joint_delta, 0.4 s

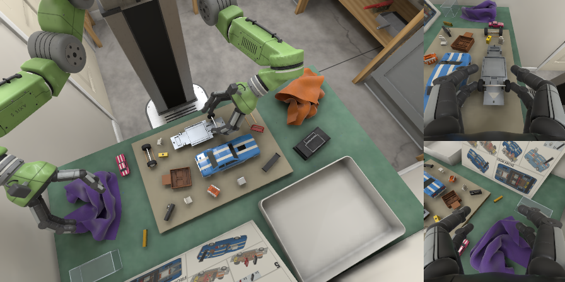R joints 35 -19 72 60 81 -112 66, 559 -319 148, 60 43 -67, 58 -81 0, 83, tips 18 -49 147, 18 50 147, -18 50 147, -18 -50 147. L joints 11 -23 64 60 105 -133 52, 451 62 80, -1 -82 -58, -100 0 1, 56, tips 18 36 147, 18 -36 146, -18 -38 146, -18 38 146. Torso joints 738. Base. Camera 709 -37 643, -33 11 -94, 40 91 -3

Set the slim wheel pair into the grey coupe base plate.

R500500500500500500500501t500500500i500500500m500500500r500500500 L501507469500477526458501t500500500i500500500m500508500r500492500 B500500500
